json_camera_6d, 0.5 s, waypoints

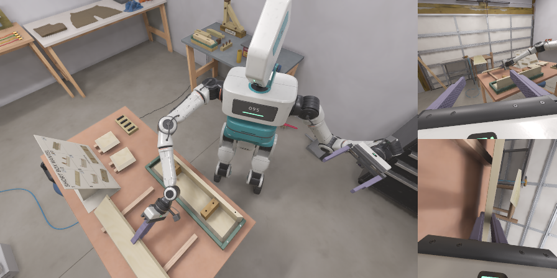R -319 443 841, -61 79 -1, -33 -26 -91, 18. L 498 132 726, -91 38 -17, -41 -74 54, 128. Base. Camera 1015, -2 -59 -81
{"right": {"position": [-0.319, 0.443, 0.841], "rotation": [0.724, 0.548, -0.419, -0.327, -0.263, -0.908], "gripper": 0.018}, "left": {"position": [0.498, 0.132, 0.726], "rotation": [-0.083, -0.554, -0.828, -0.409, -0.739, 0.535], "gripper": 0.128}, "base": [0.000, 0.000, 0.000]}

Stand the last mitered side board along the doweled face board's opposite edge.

{"right": {"position": [-0.305, 0.403, 0.814], "rotation": [0.721, 0.550, -0.421, -0.386, -0.186, -0.904], "gripper": 0.000}, "left": {"position": [0.498, 0.132, 0.726], "rotation": [-0.084, -0.554, -0.828, -0.411, -0.738, 0.535], "gripper": 0.128}, "base": [0.000, 0.000, 0.000]}
